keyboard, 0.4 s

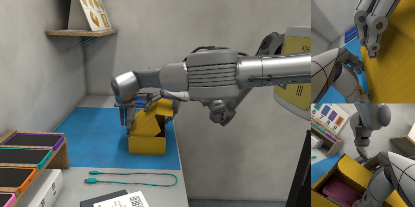R 16 340 806, -53 85 2, -85 -53 3, 81, tips 11 2 134, 25 99 135, 7 99 135, -11 100 131. L -93 399 812, 0 100 0, 12 0 -99, 54, tips 13 -16 134, 25 -86 136, 6 -86 135, -12 -86 132. Base. Camera 1316, 1 34 94, 100 -3 0

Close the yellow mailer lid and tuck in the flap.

R> d22 r10 l1 x2
